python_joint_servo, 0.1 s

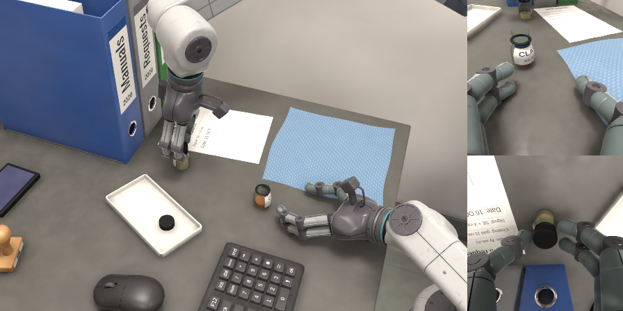R joints -35 126 39 73 -69 70 142, 705 -460 58, 7 -6 -100, 70 72 1, 29, tips 0 -23 146, 12 23 147, -12 23 147. L joints 92 12 -91 100 -160 30 -36, 554 -272 22, 41 -84 -34, -90 -44 0, 68, tips 0 43 146, 12 -42 147, -12 -42 147. Torso joints 79. Camera 936 246 740, -31 -65 -69, -91 42 2
right.servo_j([-0.612, 2.200, 0.675, 1.269, -1.199, 1.230, 2.481])
right.gripper.move(0.029)
right.move_thumb(0.000, -0.023, 0.146)
right.move_index(0.012, 0.023, 0.147)
right.move_middle(-0.012, 0.023, 0.147)
left.servo_j([1.609, 0.210, -1.581, 1.740, -2.792, 0.524, -0.621])
left.gripper.move(0.068)
left.move_thumb(0.000, 0.043, 0.146)
left.move_index(0.012, -0.042, 0.147)
left.move_middle(-0.012, -0.042, 0.147)
torso.move(0.079)

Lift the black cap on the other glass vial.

right.gripper.move(0.019)
right.move_thumb(0.000, -0.018, 0.146)
right.move_index(0.012, 0.018, 0.147)
right.move_middle(-0.012, 0.018, 0.147)
